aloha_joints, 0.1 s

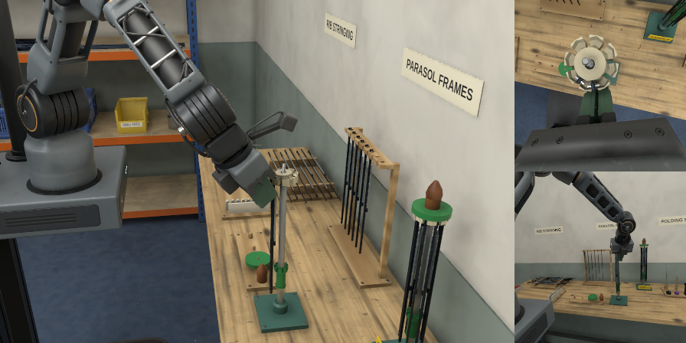R joints 51 27 102 43 47 81, 446 -320 269, 51 18 -84, 32 -95 0, 2. Torso joints 523. Camera 296 -1070 654, 17 90 -41, 98 -18 0
[0.883, 0.465, 1.787, 0.759, 0.828, 1.418, 0.02, 0.523]

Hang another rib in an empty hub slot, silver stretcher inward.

[0.881, 0.469, 1.794, 0.768, 0.813, 1.416, 0.00, 0.523]
